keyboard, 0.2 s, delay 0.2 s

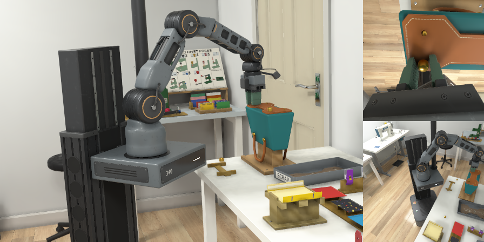R 264 305 2007, 1 100 0, 43 0 -90, 25. Base. Camera 543, -1 18 98, 100 6 0

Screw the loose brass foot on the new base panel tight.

> r1 s1 e1 x25
